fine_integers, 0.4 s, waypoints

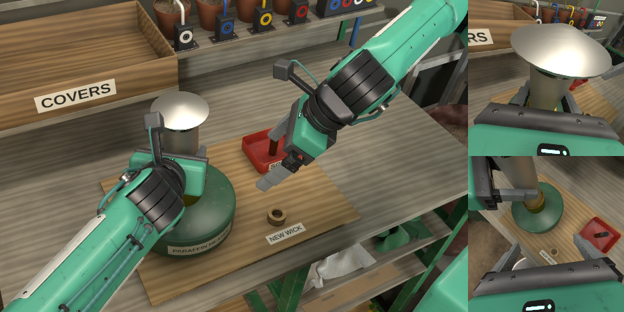R 471 6 186, 41 30 -86, 58 -81 -1, 110. L 582 106 178, 57 -70 -43, -77 -64 0, 57. Camera 125 451 763, 48 -50 -72, -67 -74 6
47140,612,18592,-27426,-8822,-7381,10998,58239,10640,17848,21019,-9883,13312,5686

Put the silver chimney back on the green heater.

47127,606,18595,-27425,-8827,-7381,11000,58192,10660,17752,21020,-9883,13323,8785
